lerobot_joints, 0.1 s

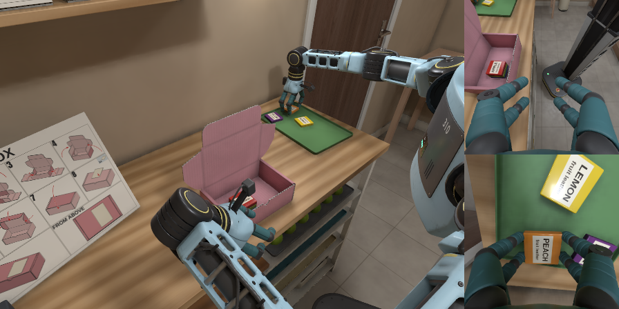R joints 63 59 -63 45 78 -82 -86, 505 -568 29, 0 0 -100, 34 94 0, 53, tips 19 -32 131, 19 37 131, -19 35 131, -19 -34 131. L joints 39 53 -28 97 110 -105 10, 409 214 166, -33 -63 -70, -89 46 0, 40, tips 19 28 131, 19 -28 131, -19 -28 131, -19 28 131. Torso joints 752. Base. Camera 309 592 659, 30 -73 -61, -93 -38 1
{"right_j1.pos": 62.6, "right_j2.pos": 58.8, "right_j3.pos": -62.9, "right_j4.pos": 45.3, "right_j5.pos": 77.8, "right_j6.pos": -82.3, "right_j7.pos": -86.4, "right_grip.pos": 47, "right_thumb_x.pos": 18.5, "right_thumb_y.pos": -32.4, "right_thumb_z.pos": 130.7, "right_index_x.pos": 18.6, "right_index_y.pos": 36.5, "right_index_z.pos": 130.8, "right_middle_x.pos": -18.6, "right_middle_y.pos": 35.1, "right_middle_z.pos": 131.0, "right_ring_x.pos": -18.6, "right_ring_y.pos": -33.9, "right_ring_z.pos": 131.0, "left_j1.pos": 38.9, "left_j2.pos": 53.1, "left_j3.pos": -28.3, "left_j4.pos": 96.8, "left_j5.pos": 110.3, "left_j6.pos": -105.3, "left_j7.pos": 10.2, "left_grip.pos": 35, "left_thumb_x.pos": 18.7, "left_thumb_y.pos": 27.8, "left_thumb_z.pos": 131.1, "left_index_x.pos": 18.6, "left_index_y.pos": -27.9, "left_index_z.pos": 131.0, "left_middle_x.pos": -18.6, "left_middle_y.pos": -28.1, "left_middle_z.pos": 131.1, "left_ring_x.pos": -18.6, "left_ring_y.pos": 28.0, "left_ring_z.pos": 131.1, "t1.pos": 751.7, "forward.pos": 0.0, "left.pos": 0.0, "turn_left.pos": 0.0}

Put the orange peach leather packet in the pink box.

{"right_j1.pos": 65.0, "right_j2.pos": 60.9, "right_j3.pos": -62.1, "right_j4.pos": 48.6, "right_j5.pos": 77.3, "right_j6.pos": -86.2, "right_j7.pos": -85.2, "right_grip.pos": 34, "right_thumb_x.pos": 18.5, "right_thumb_y.pos": -21.7, "right_thumb_z.pos": 128.9, "right_index_x.pos": 18.6, "right_index_y.pos": 19.4, "right_index_z.pos": 128.5, "right_middle_x.pos": -18.6, "right_middle_y.pos": 17.8, "right_middle_z.pos": 128.5, "right_ring_x.pos": -18.6, "right_ring_y.pos": -16.8, "right_ring_z.pos": 128.2, "left_j1.pos": 38.8, "left_j2.pos": 53.2, "left_j3.pos": -28.3, "left_j4.pos": 96.9, "left_j5.pos": 110.3, "left_j6.pos": -105.3, "left_j7.pos": 10.2, "left_grip.pos": 36, "left_thumb_x.pos": 18.7, "left_thumb_y.pos": 27.8, "left_thumb_z.pos": 131.1, "left_index_x.pos": 18.6, "left_index_y.pos": -28.4, "left_index_z.pos": 131.4, "left_middle_x.pos": -18.6, "left_middle_y.pos": -28.4, "left_middle_z.pos": 131.2, "left_ring_x.pos": -18.6, "left_ring_y.pos": 28.4, "left_ring_z.pos": 131.0, "t1.pos": 751.7, "forward.pos": 0.1, "left.pos": 0.2, "turn_left.pos": 0.0}
